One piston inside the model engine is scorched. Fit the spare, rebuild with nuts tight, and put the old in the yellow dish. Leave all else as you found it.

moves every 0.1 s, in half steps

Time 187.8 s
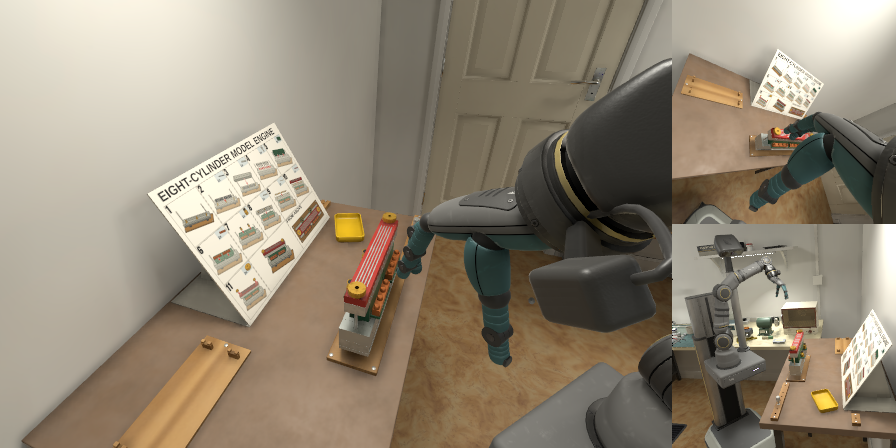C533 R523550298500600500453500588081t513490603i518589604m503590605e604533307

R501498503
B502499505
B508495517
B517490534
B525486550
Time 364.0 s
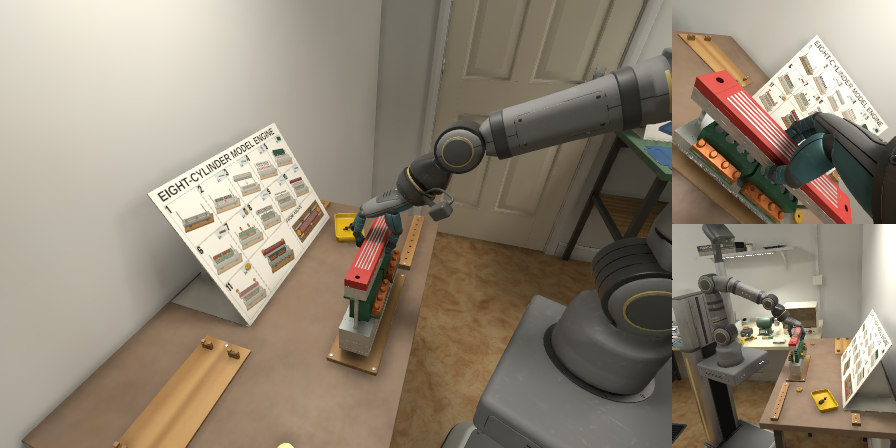C533 R518589370499600499406500534028t512519604i519560605m504560605e612517335

hold
R499502502
R501500503500498500500
hold
R501498503
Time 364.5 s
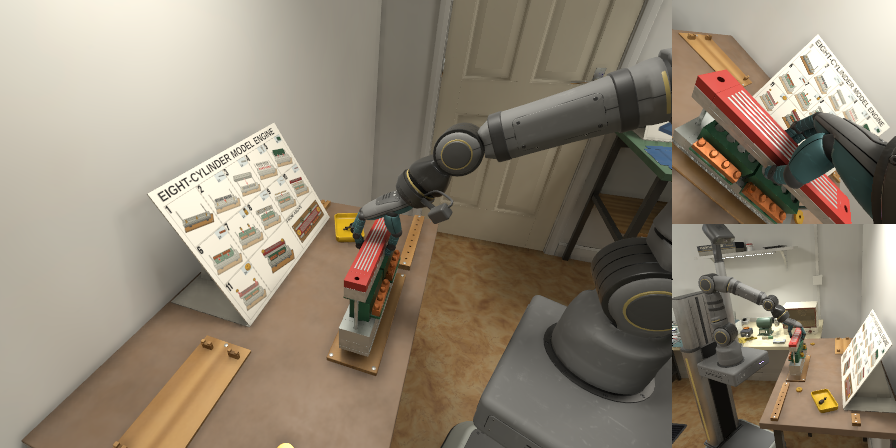C533 R518590370499600499406500534028t512519604i519560605m504560605e612517335

R501498503500500500500
R499498502498502499500
R499498502500504500500t500526492i499487497m501487495
R502498501
hold
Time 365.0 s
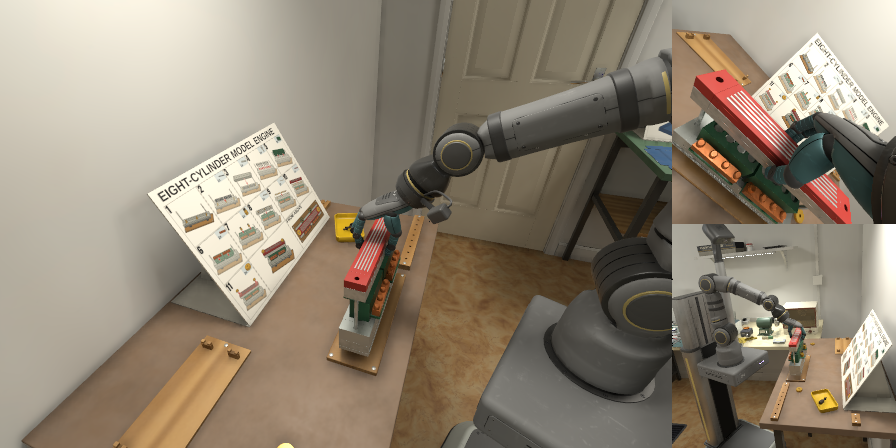C533 R518590370499600499406500535028t512519605i519560605m506560605e612517335

R503500499500498500500
hold
R502500501498496499500
R499500502498496499500
R499502502
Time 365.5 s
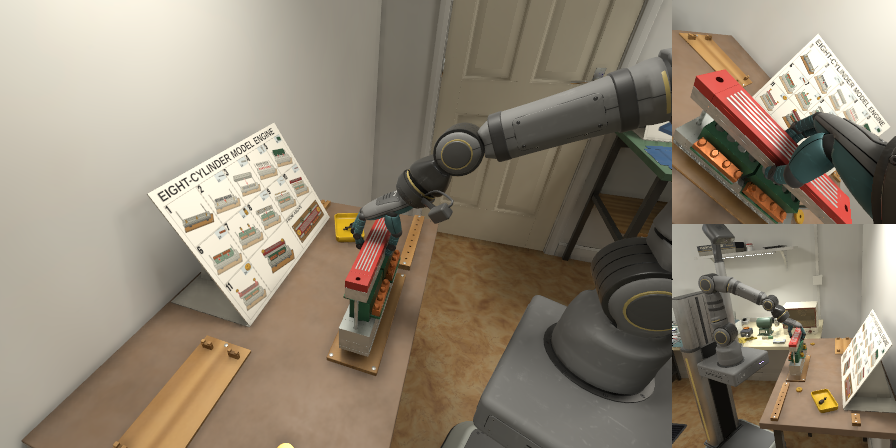C533 R518590370500600499406500534028t512519605i519560605m506560605e612517335

R499502502500500500500
R499504502
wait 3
Rt502526491
hold
hold
R500498500
R499494502
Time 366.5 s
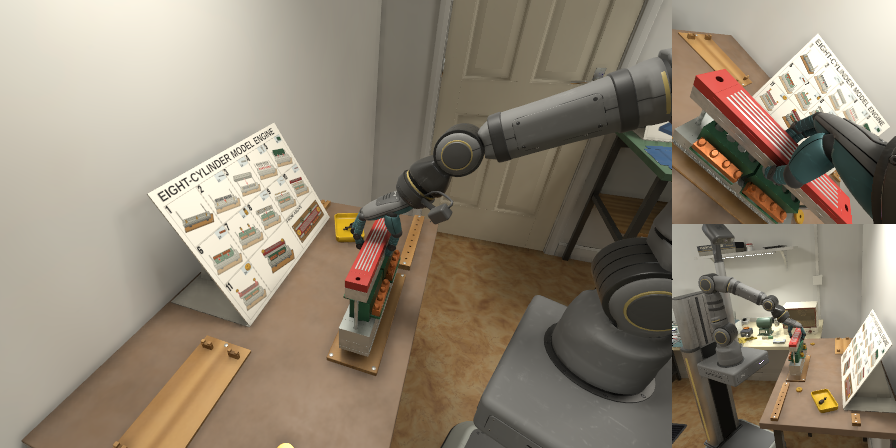C533 R518590370499600499406500534028t512519604i519559605m506559605e612517335

R499492502
hold
R499496502
hold
R500498500
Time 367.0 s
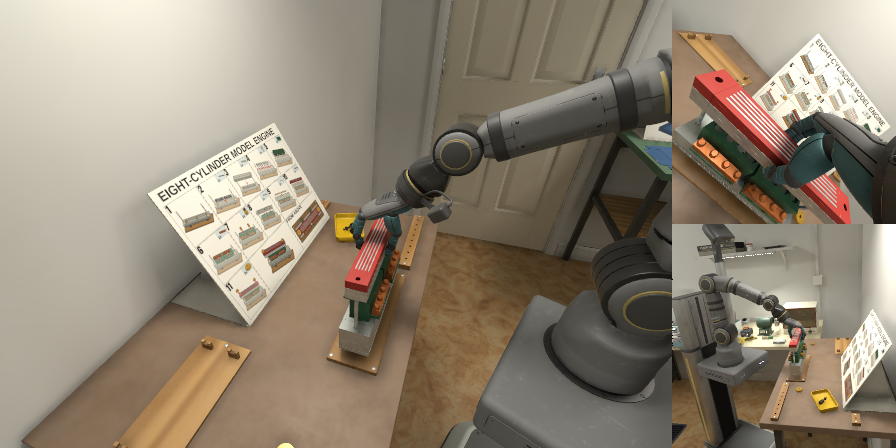C533 R518590370500600499406500534028t512519604i520559605m506559605e612517335

R501496498500498500500
hold
R503496499500500500500
R502496501500502500500
R501496503500504500500
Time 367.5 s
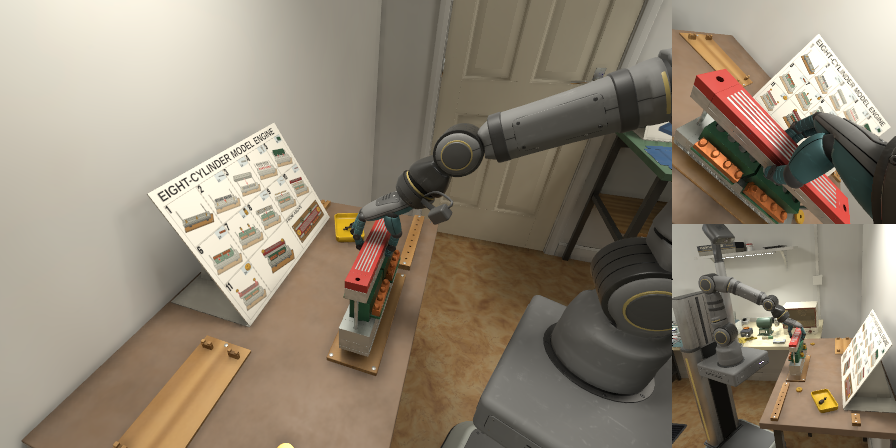C533 R518590369500600499406500534028t512519604i520560605m506560605e612517335

R500496504
hold
R500496504500498500500
R498496503500496500500
R499498502
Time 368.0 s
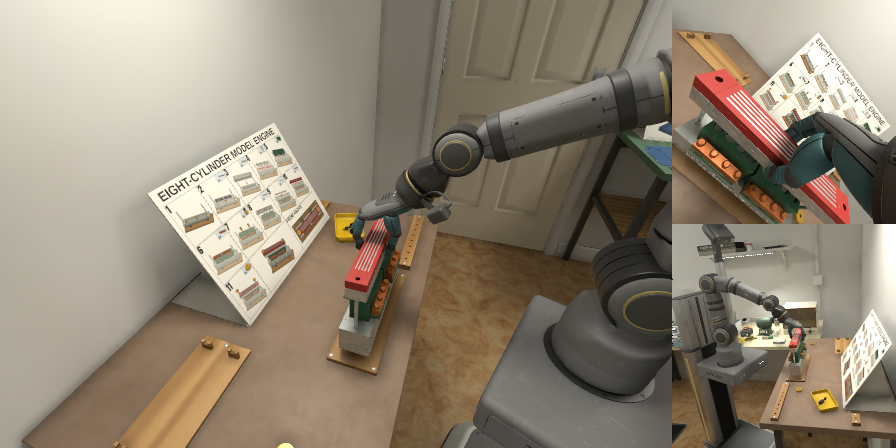C533 R518591370500600499406500534028t512519604i520560605m506560605e612517335

R500498500500496500500
hold
R502498501500500500500
R502500501
hold
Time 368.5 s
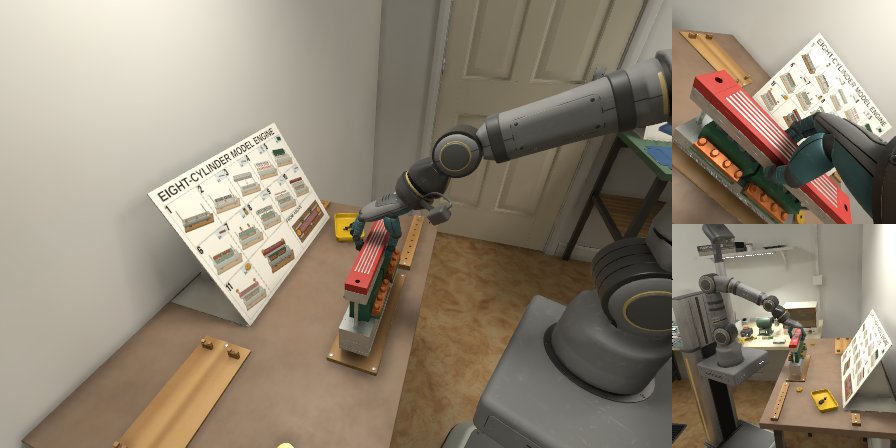C533 R518591370500600499406500534028t512519604i520560605m506560605e612517335

R502500501
hold
hold
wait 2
R499502502499500502500
R501508503
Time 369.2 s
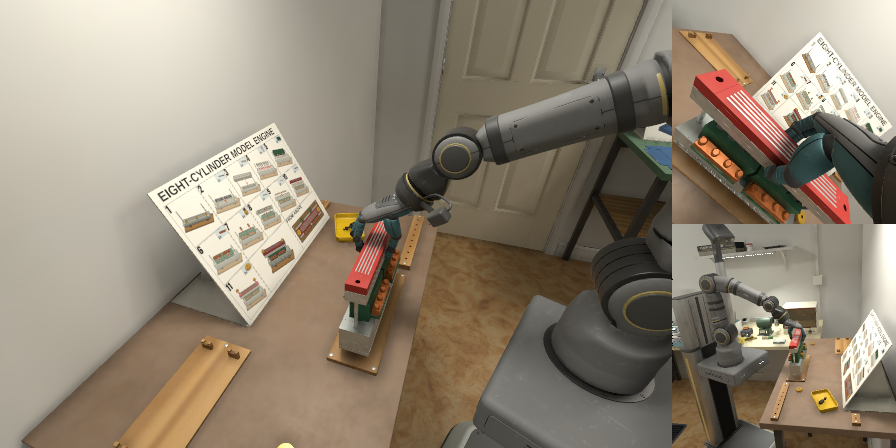C533 R518592370500600499406500534028t512519604i520560605m506560605e611517335

R501512503
R501514503
R502516501
R502516501
R502518501
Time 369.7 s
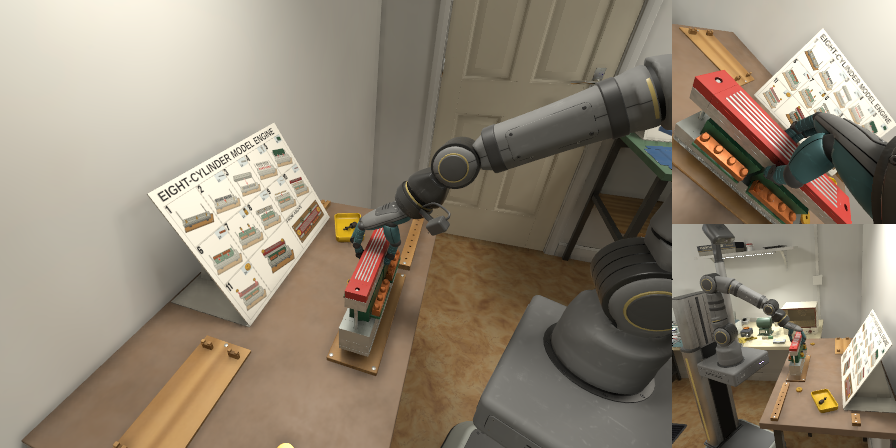C533 R518595370499600499406500534028t512519604i520560605m506560605e610516336

R501516503
R499510502
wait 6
R502502501t501514497i500494499m499493498
Rt501500500i500499500m500499500
Rt500499500i500501500m500501500
